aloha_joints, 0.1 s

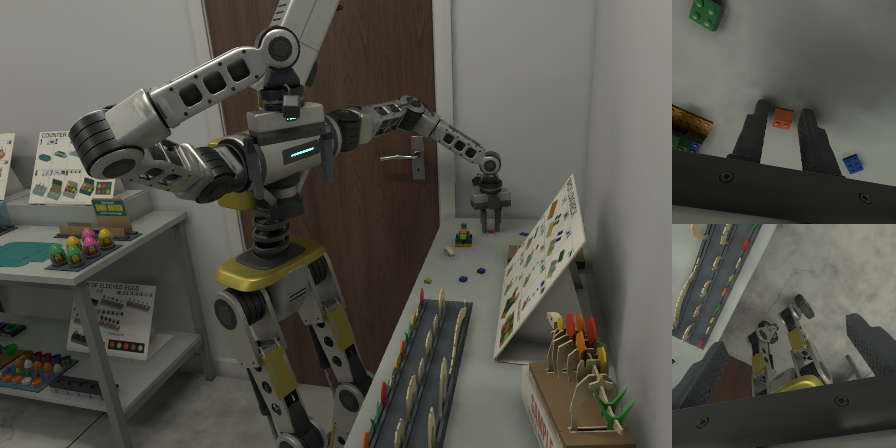R joints 137 58 -100 109 -56 110 -101, 340 -259 418, 0 0 -100, -41 -91 0, 110. L joints 76 92 -113 73 103 -54 -72, 267 632 14, 0 0 -100, 76 65 1, 28. Torso joints 440. Base. Camera 950 -854 651, -62 70 -34, 77 63 -10
[1.330, 1.611, -1.979, 1.283, 1.792, -0.951, -1.262, 0.26, 2.391, 1.020, -1.749, 1.900, -0.986, 1.921, -1.771, 1.00, 0.440, 0.000, 0.000, 0.000]

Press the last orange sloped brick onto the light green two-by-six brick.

[1.330, 1.611, -1.979, 1.283, 1.793, -0.951, -1.263, 0.00, 2.391, 1.020, -1.749, 1.900, -0.986, 1.921, -1.771, 1.00, 0.440, 0.000, 0.000, 0.000]
